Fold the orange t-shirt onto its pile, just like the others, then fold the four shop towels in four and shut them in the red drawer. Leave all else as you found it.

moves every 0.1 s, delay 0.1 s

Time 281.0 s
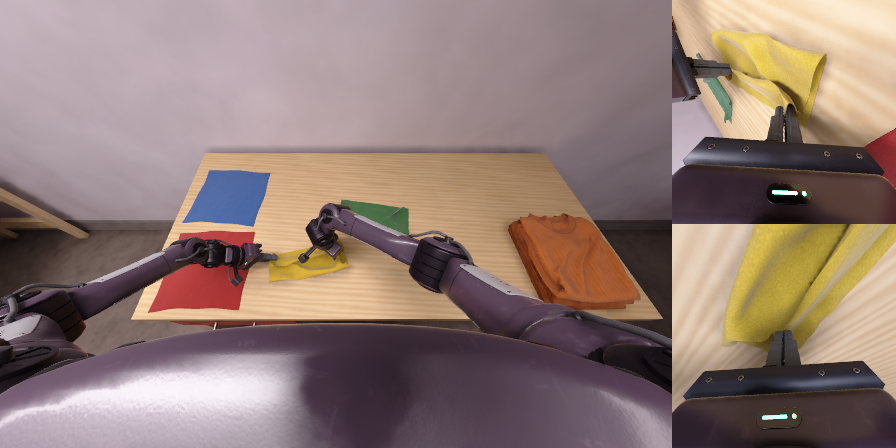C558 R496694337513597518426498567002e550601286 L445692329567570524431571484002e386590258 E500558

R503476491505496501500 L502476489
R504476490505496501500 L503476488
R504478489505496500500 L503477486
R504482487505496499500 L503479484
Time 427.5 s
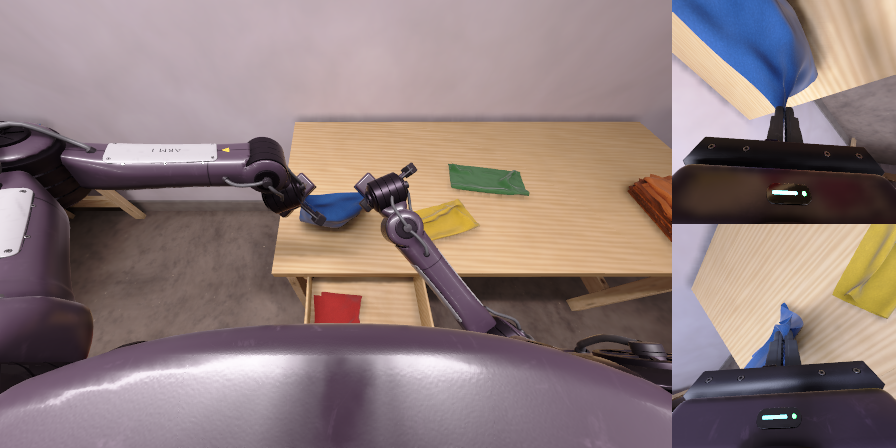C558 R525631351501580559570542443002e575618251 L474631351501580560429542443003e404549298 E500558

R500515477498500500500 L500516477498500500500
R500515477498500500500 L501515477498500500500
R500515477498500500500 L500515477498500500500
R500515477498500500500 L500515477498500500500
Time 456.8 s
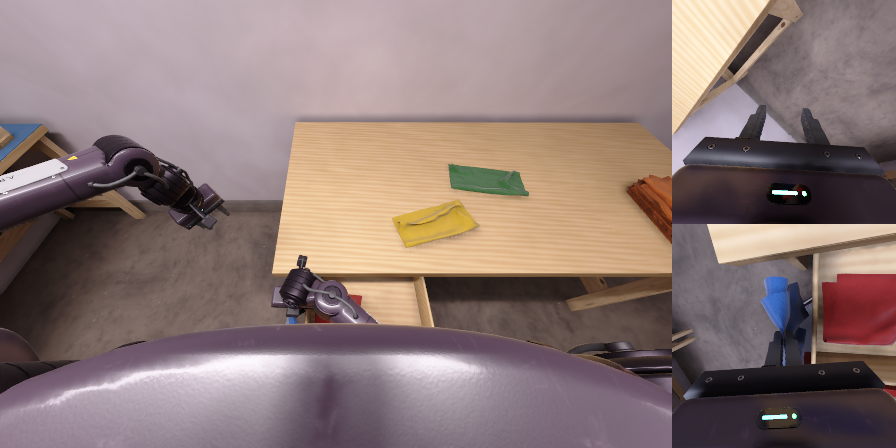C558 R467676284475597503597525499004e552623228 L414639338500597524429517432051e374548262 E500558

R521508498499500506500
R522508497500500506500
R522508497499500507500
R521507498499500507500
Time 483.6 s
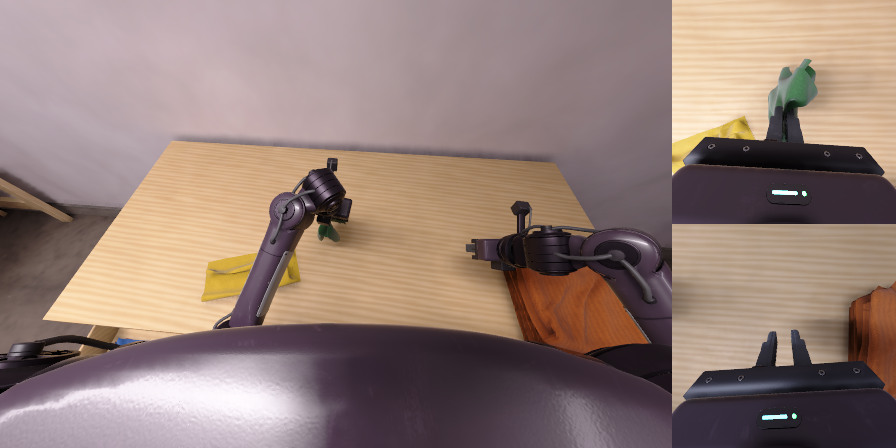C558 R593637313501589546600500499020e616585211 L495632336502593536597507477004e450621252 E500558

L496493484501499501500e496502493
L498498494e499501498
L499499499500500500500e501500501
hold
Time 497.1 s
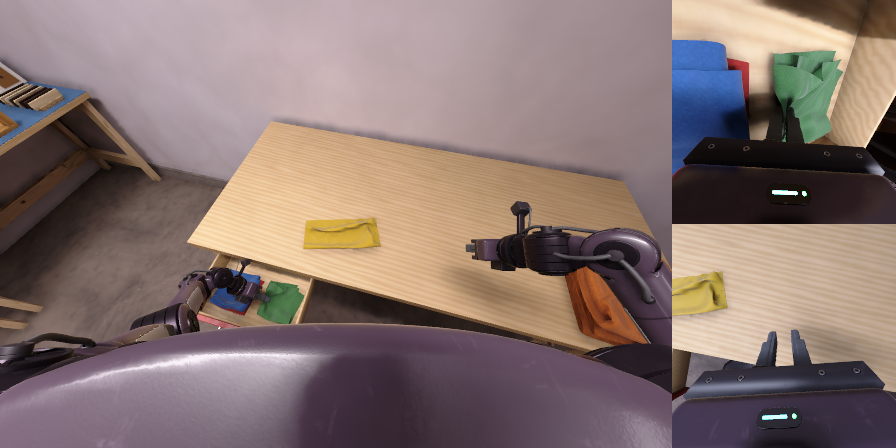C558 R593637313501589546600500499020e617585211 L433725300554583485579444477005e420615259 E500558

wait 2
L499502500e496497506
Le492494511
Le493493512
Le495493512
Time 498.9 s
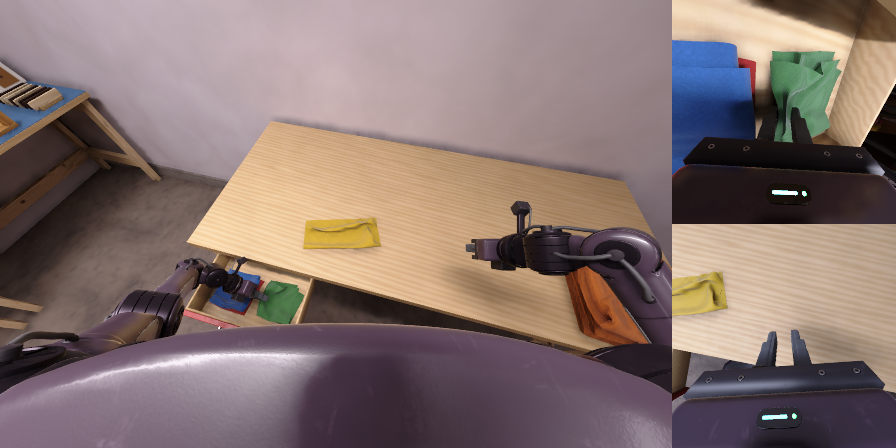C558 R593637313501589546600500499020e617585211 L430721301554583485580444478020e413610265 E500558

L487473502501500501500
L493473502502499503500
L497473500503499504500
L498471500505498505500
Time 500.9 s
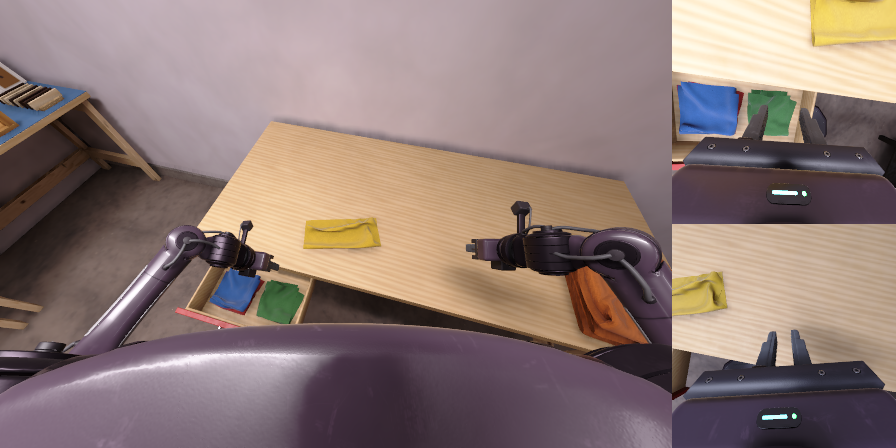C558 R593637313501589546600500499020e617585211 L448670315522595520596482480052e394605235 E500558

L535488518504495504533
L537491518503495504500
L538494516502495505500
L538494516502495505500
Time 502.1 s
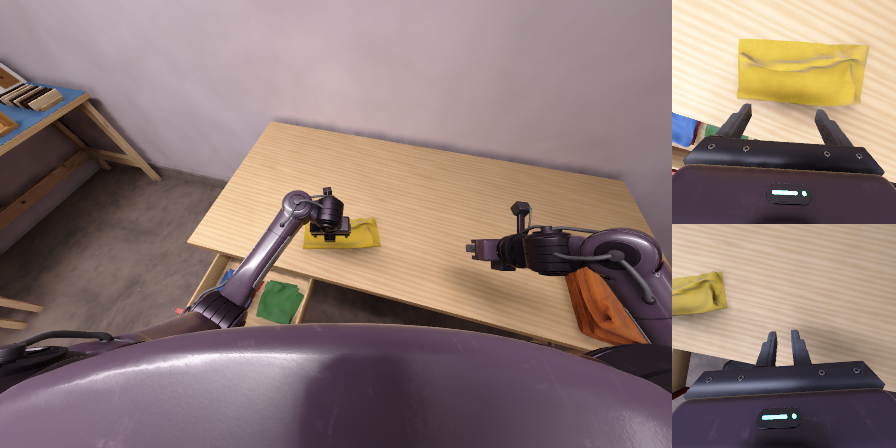C558 R593637313501589546600500499020e616585211 L497665340500597525600500500092e440617265 E500558

L516504515
L505500504
hold
hold
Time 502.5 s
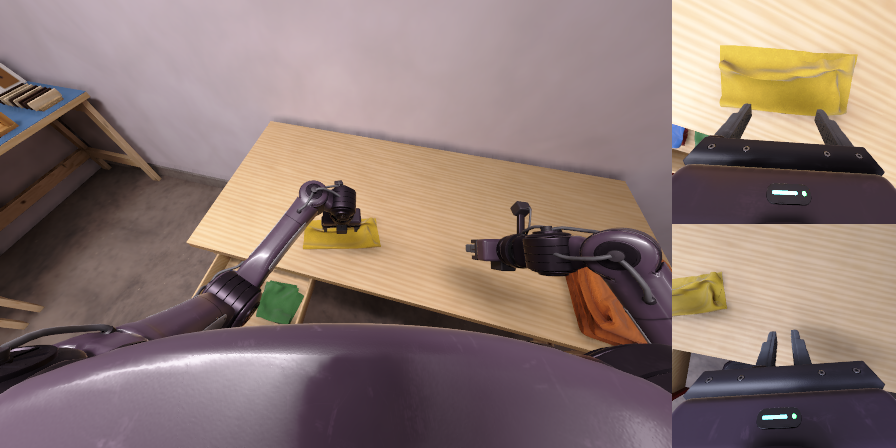C558 R592637312501589546600500499020e616585210 L504666345500598521600500501092e447612273 E500558

hold
hold
L499500500
hold
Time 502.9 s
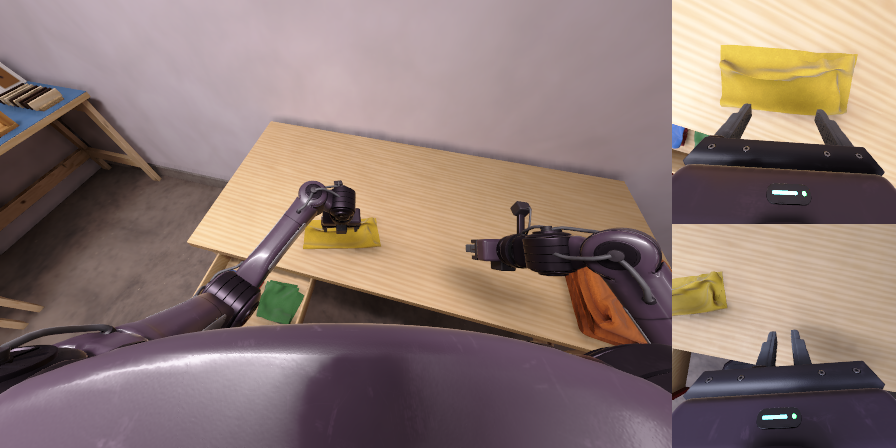C558 R593637313501589546600500499020e616585211 L504666346500598521600500501092e447612273 E500558

hold
hold
L499510504497499500500
L499520510494499500500
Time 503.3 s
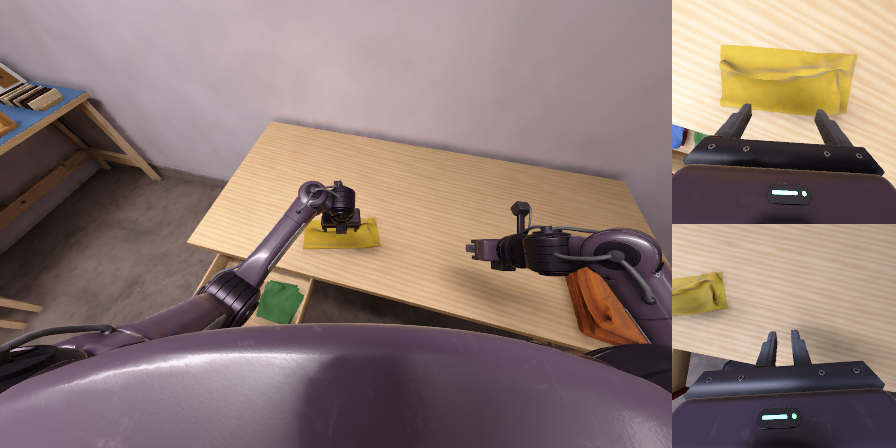C558 R593637313501589546600500499020e616585211 L504667346500598521600500501092e447612273 E500558

L499523512494500500500
L499522511494500500500
L499522510494499499500
L499522508494500499500
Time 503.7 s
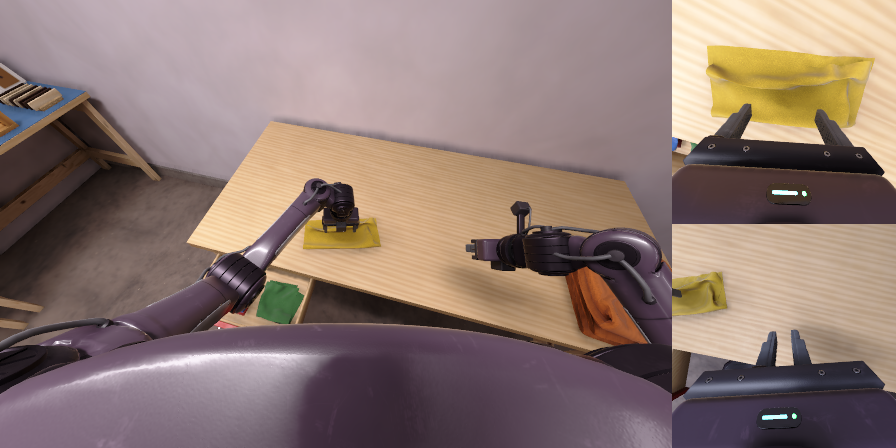C558 R593637313501589546600500499020e616585211 L504677350499599512600501502092e450607280 E500558

L498522507494500500500
L499521506495500500500
L499518503496500500500
L499516500
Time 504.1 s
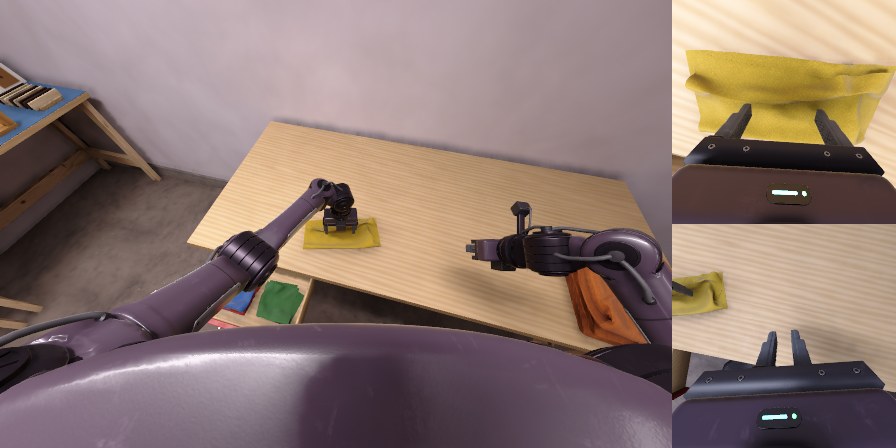C558 R593637313501589546600500499020e616585211 L504688355500600501600500502092e458598288 E500558

L499511498
L498507497
L498503498
hold
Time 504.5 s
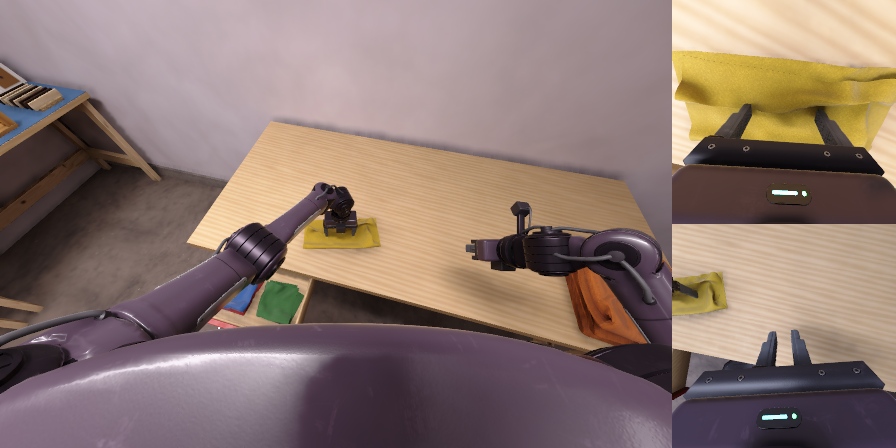C558 R592637313501589546600500499020e616585211 L504692355499600500600501502092e462595290 E500558

hold
hold
L498502497499500499490
hold
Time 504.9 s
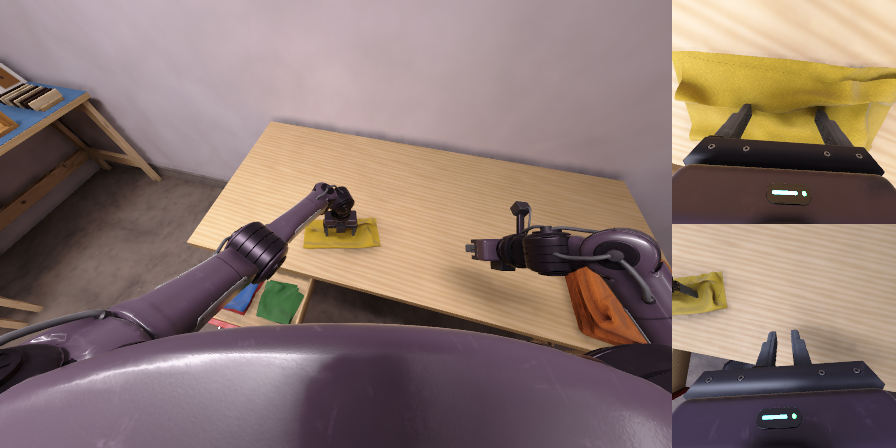C558 R593637313501589546600500499020e616585211 L504692355499600501600501502092e462594291 E500558

L498502497500500500500
hold
hold
L498502497
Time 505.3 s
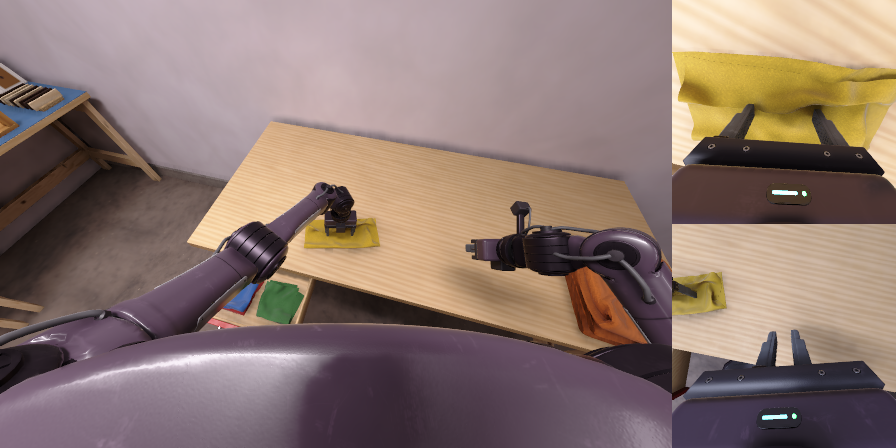C558 R593637313501589546600500499020e616585211 L504692355500600500600500502083e463594291 E500558

hold
hold
L498502497500500499490
L498502497500500499490
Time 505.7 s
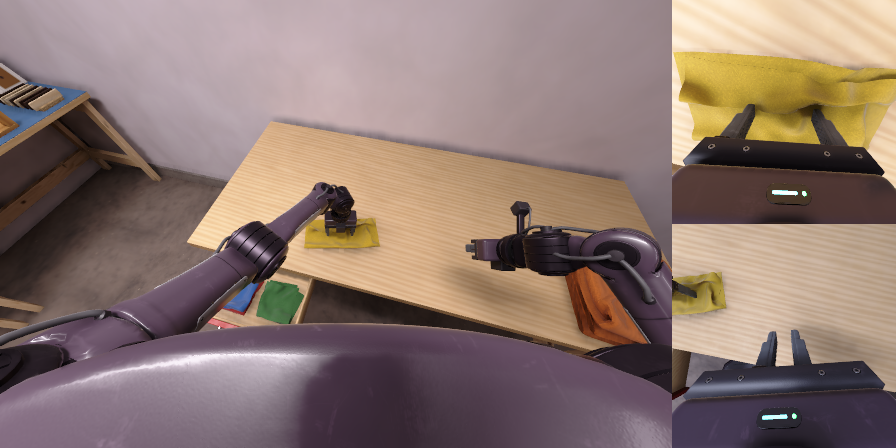C558 R593637313501589546600500499020e616585211 L504692355500600500600500502076e463594291 E500558

hold
hold
L498502496499500500493
hold
hold
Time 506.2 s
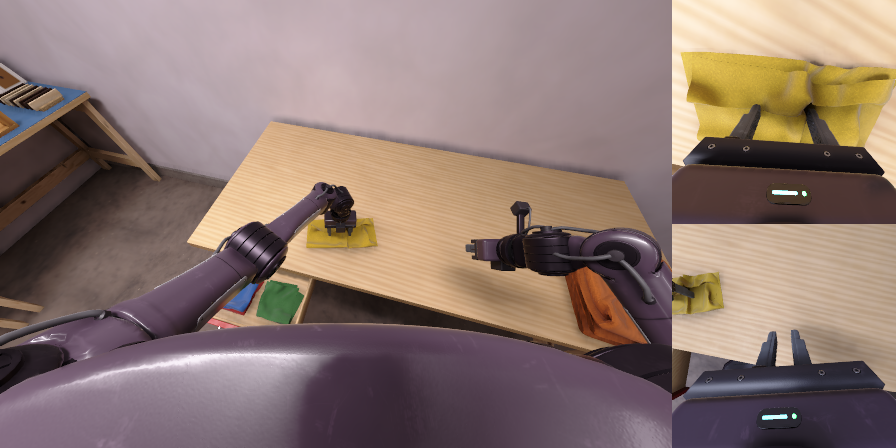C558 R593637313501589546600500499020e616585211 L504692355499600500600501502066e463594291 E500558

hold
L499502496500500499490
L499502496500500499490
hold
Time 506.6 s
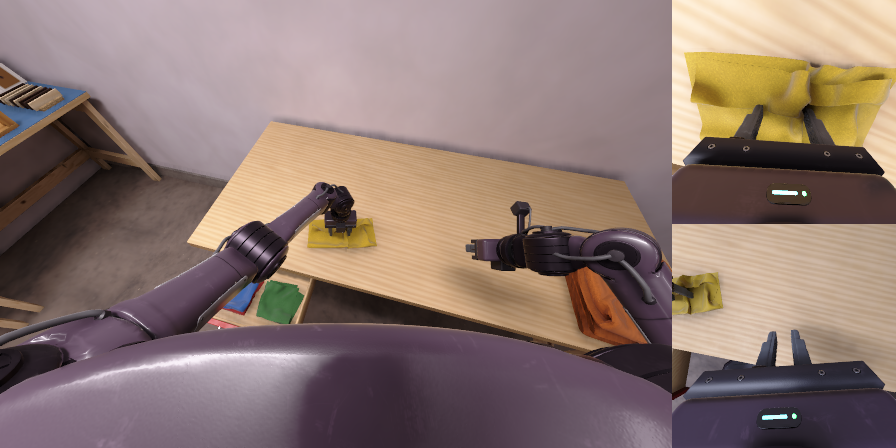C558 R593637313501589546600500499020e616585211 L504692355499600500600501502059e463594291 E500558

hold
L498502497499500500493
hold
hold
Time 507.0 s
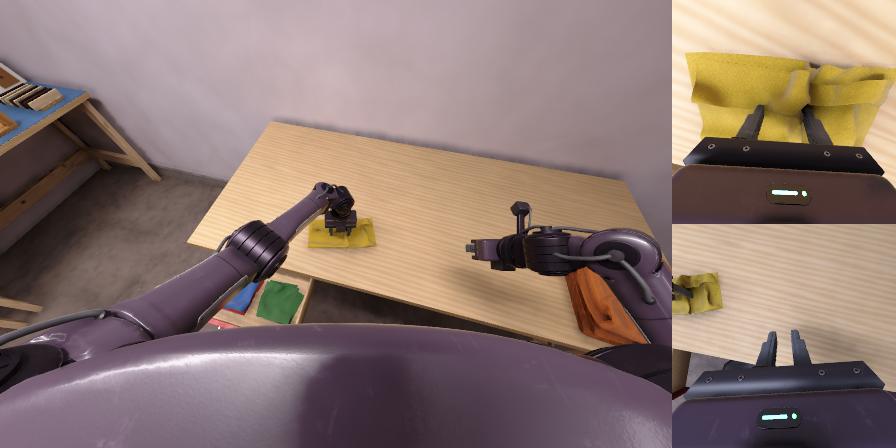C558 R593637313501589546600500499020e616585211 L504692355499600500600501501056e463593291 E500558

hold
hold
hold
L498502496500499499490
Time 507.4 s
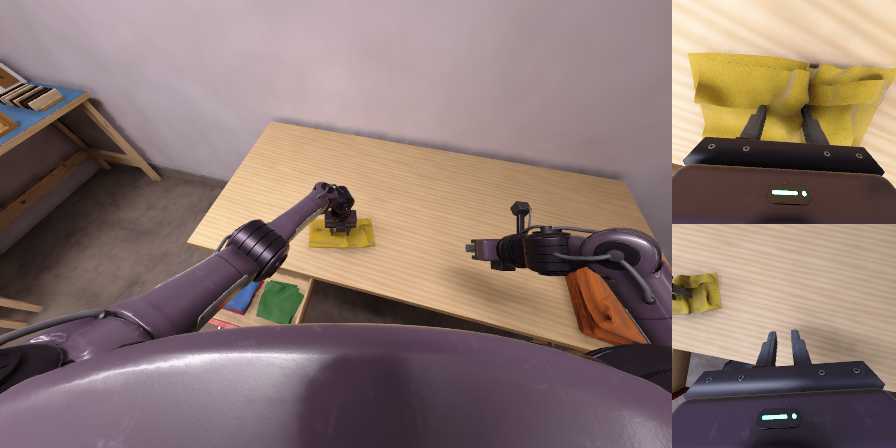C558 R593637313501589546600500499020e616585211 L504692355499600500600501501050e463593291 E500558

L498502496500499499490
hold
hold
L498502496500500500492
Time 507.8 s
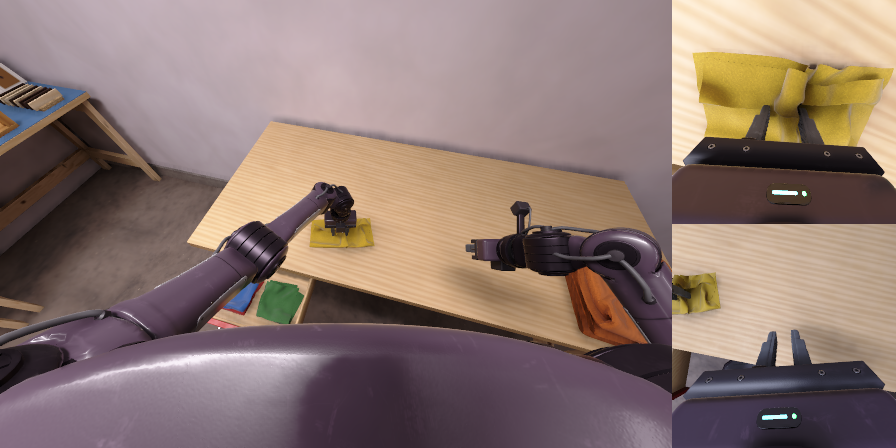C558 R593637313501589546600500499020e616585211 L504692355500600500600500502040e463594291 E500558

hold
hold
hold
L499502496499500499492
hold
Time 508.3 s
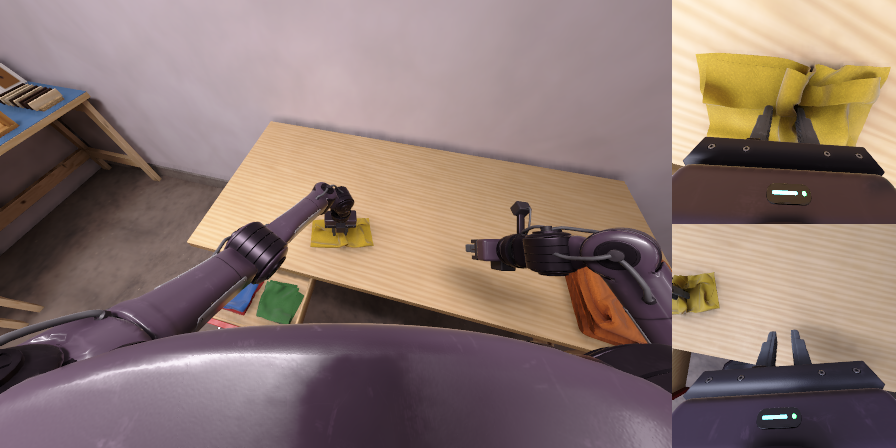C558 R593637313501589546600500499020e616585211 L504692355499600501600501502032e462594290 E500558

hold
hold
L499502496500500500490
L499502496500500500490
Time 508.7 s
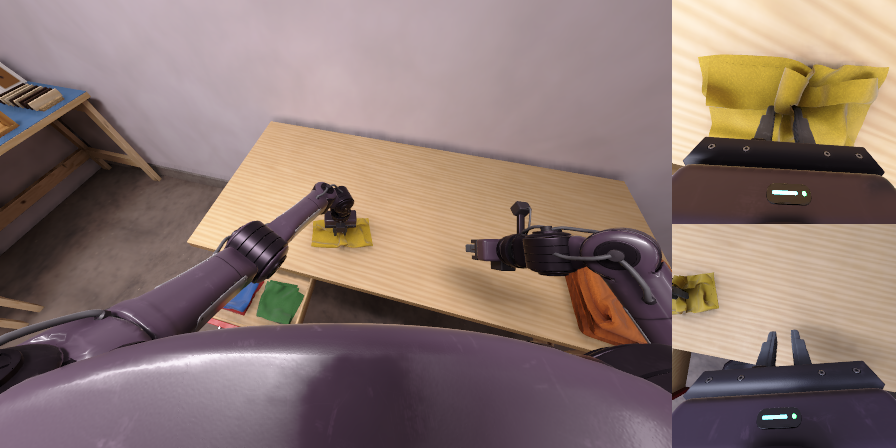C558 R593637313501589546600500499020e616585211 L504692355499600500600501502018e463594291 E500558

hold
L498502496499500499493
hold
hold
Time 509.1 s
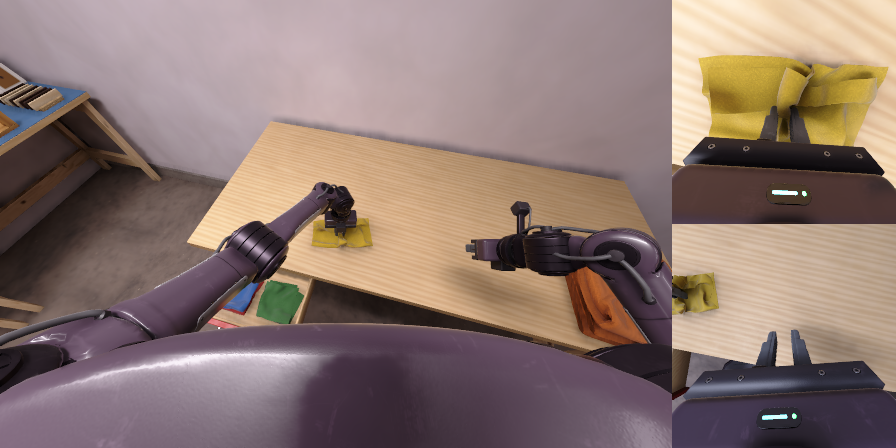C558 R593637313501589546600500499020e616585211 L504692355500600500600500502015e463594291 E500558

hold
hold
hold
hold
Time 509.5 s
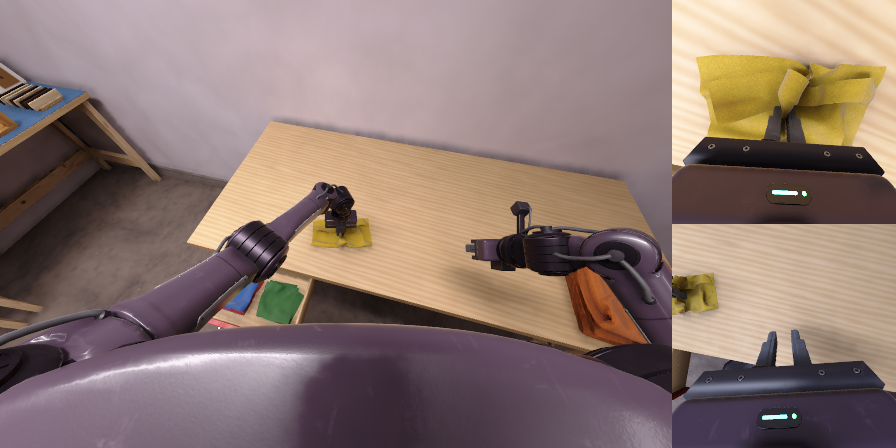C558 R592637313501589546600500499020e616585211 L504692355500600500600500502008e463594291 E500558

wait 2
L499499498500500500505
hold
L498499498
hold
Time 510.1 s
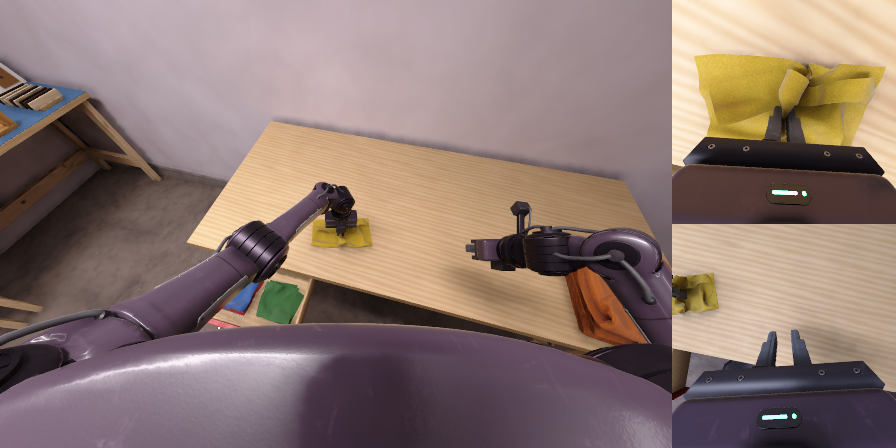C558 R592637313501589546600500499020e616585211 L504692355500600500600500501007e463594290 E500558

L498499498500500500505
L498499498500500500496
hold
hold
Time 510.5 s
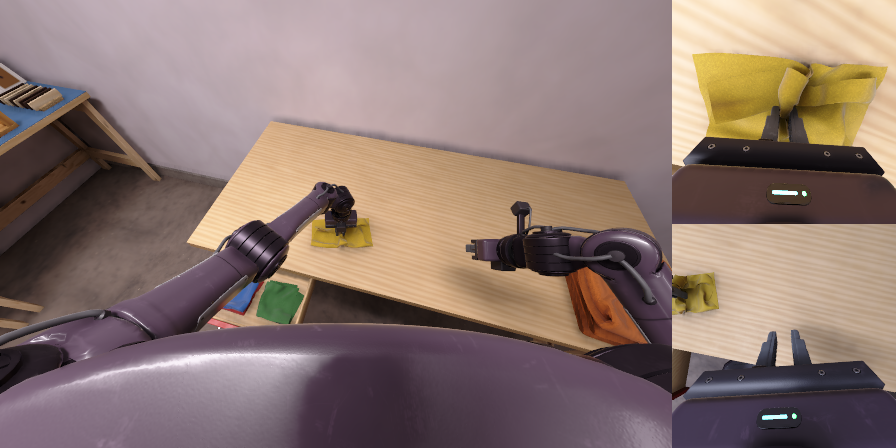C558 R592637313501589546600500499020e616585211 L504692355500600500600500501012e463593291 E500558

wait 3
L499499497500500500492
L499500498
hold
Le500503498
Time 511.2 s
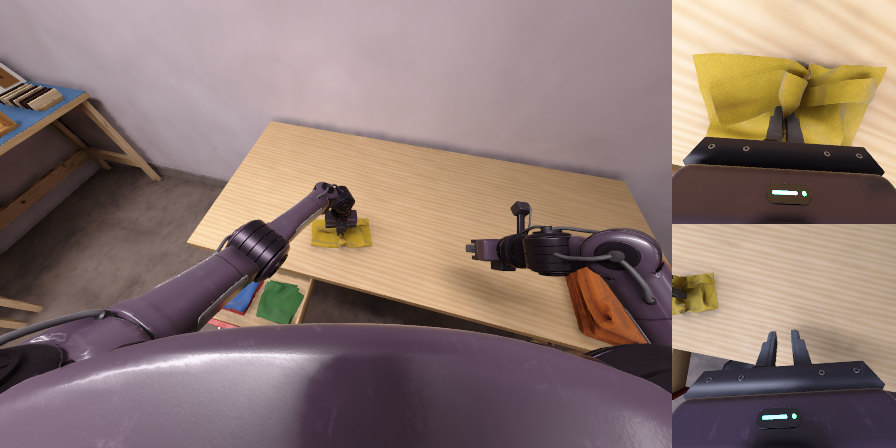C558 R593637313501589546600500499020e616585211 L504692355500600500600500501004e463593291 E500558

hold
L498500497
hold
hold
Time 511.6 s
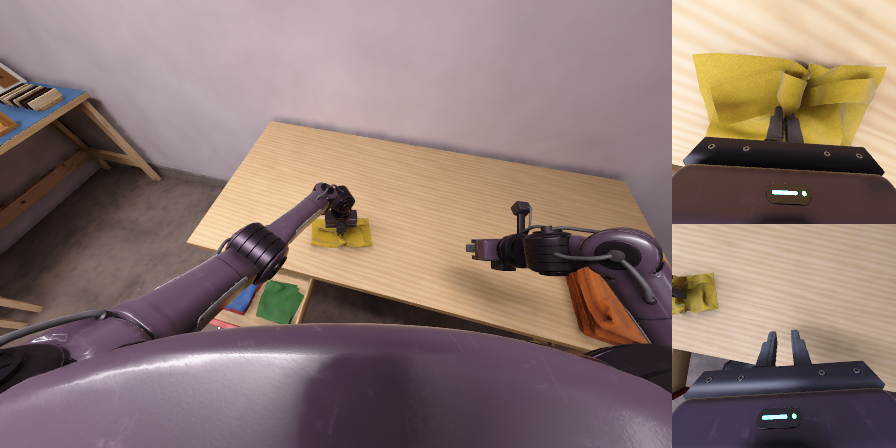C558 R593637313501589546600500499020e616585211 L504692355500600500600500502004e463594290 E500558

L498494497501500499500
L498487496
L498483496501499500500
L499483496501499500500
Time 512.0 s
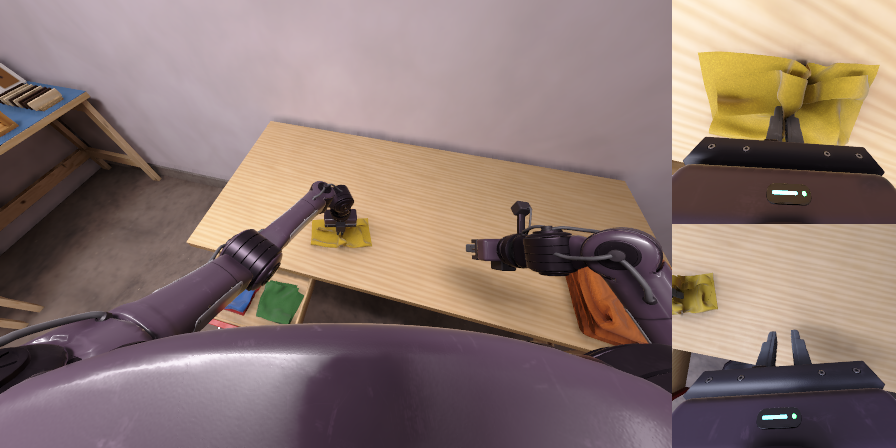C558 R592637313501589546600500499020e616585211 L504689355500600501600500502004e459598288 E500558

L499484495502500500500
L500484495
L499484495502500500500
L499485496
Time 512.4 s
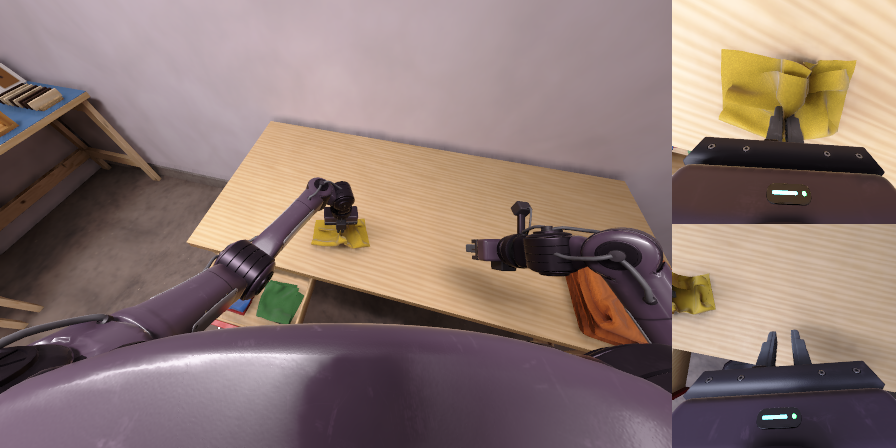C558 R593637313501589546600500499020e616585211 L504682353500600504600500502004e455602285 E500558

L499491497501500500500
hold
hold
hold
hold
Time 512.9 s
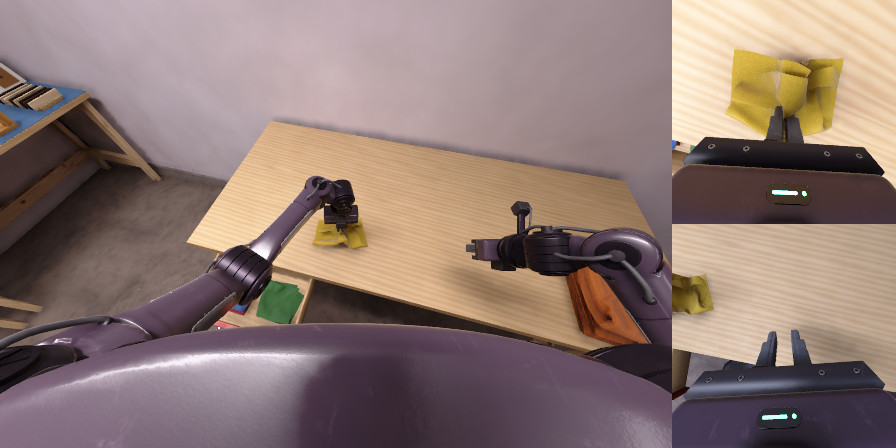C558 R593637313501589546600500499020e616585211 L504679353500600505600500502004e454604283 E500558

hold
L499498498
hold
L499499498
L499499498
hold
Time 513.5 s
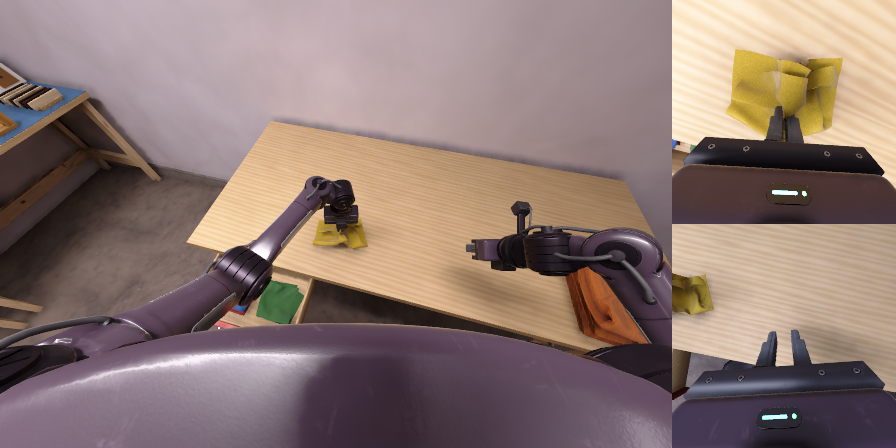C558 R593637313501589546600500499020e616585211 L504679352500600505600500502004e454604283 E500558

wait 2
Le500492508
Le499486514
Le499484517
L499499499e500484517
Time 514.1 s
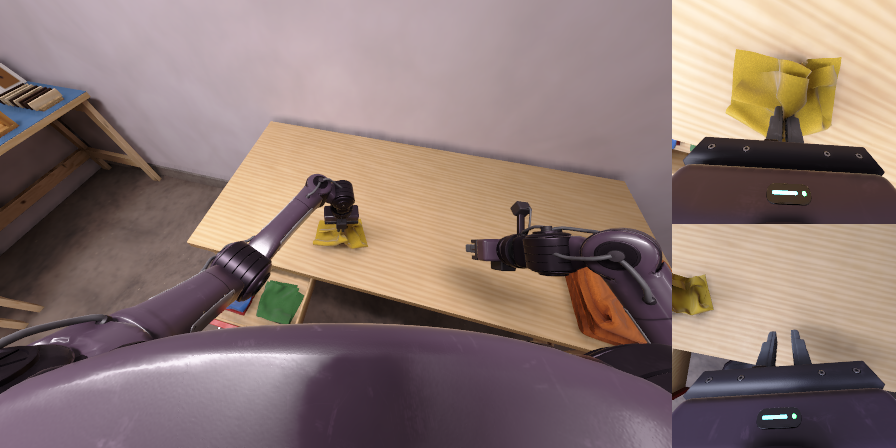C558 R593637313501589546600500499020e616585211 L504679352500600506600500502004e453602285 E500558

Le501483516
Le502482515
Le502482513
Le503483512
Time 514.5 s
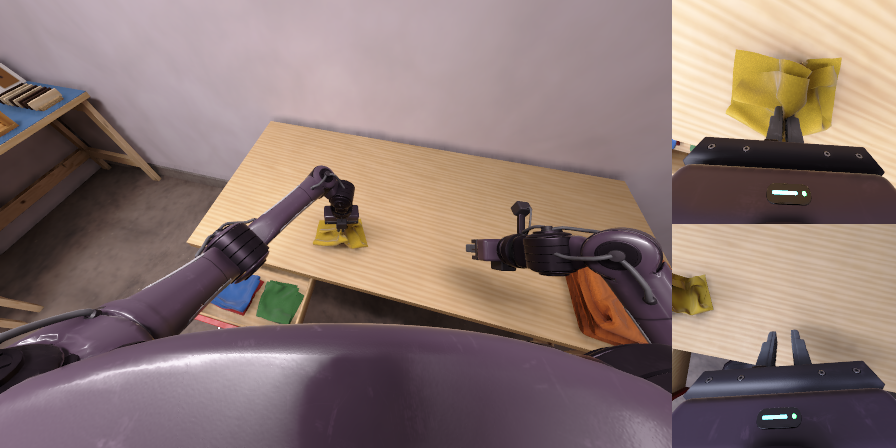C558 R593637313501589546600500499020e616585211 L504679352500600506600500502004e453595292 E500558

Le504483511
Le505484510
Le506483510
Le506485509
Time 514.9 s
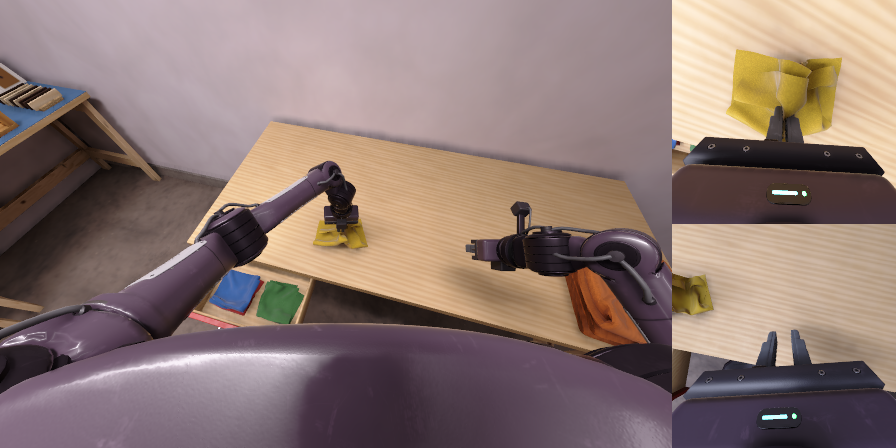C558 R593637313501589546600500499020e616585211 L504679352500600506600500502004e453589296 E500558

Le506486507
Le507486506
Le507486506
Le507486506
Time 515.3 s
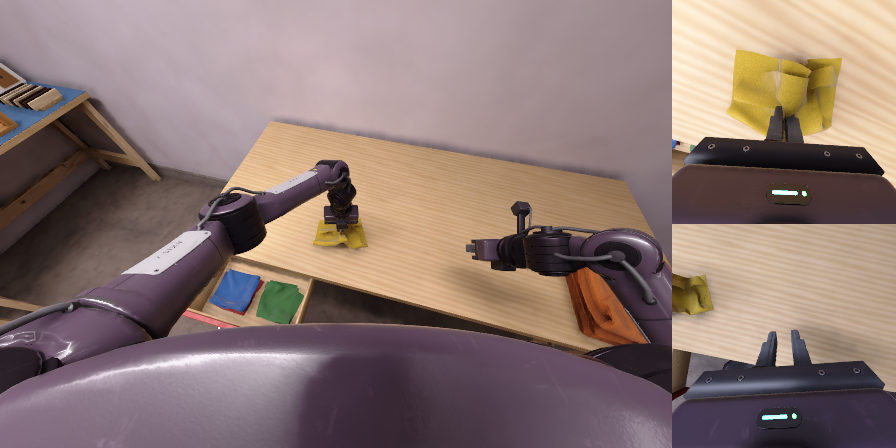C558 R593637312501589546600500499020e616585210 L504679352500600505600500502004e454583300 E500558

Le507486505
Le507487504
Le507488503
L498497498e506486504
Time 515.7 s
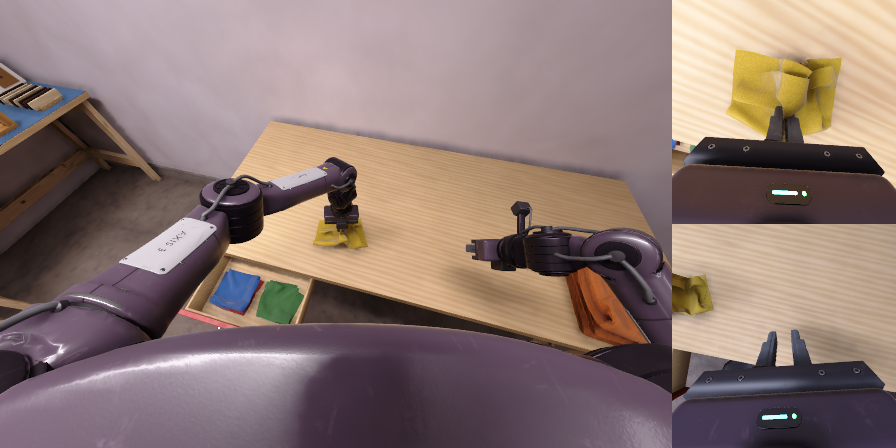C558 R593637312501589546600500499020e616585211 L504679352500600505600500502004e456577302 E500558

L498488496500501500500e498484506
L498477494500502500500
L498471493499502500500
L498470493499503499500
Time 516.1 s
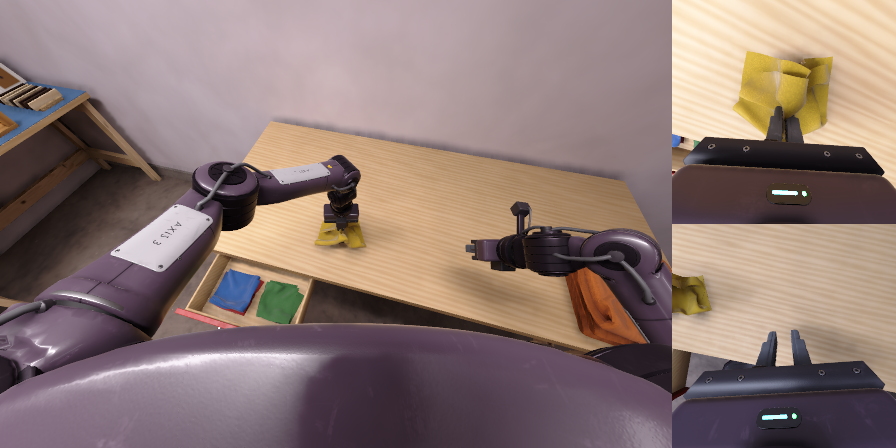C558 R592637312501589546600500499020e616585210 L504674351500600506600500501004e453570305 E500558

L498473490500504499500
L497476485501504500500
L497477481501504500500
L496478480501505500500e485487503
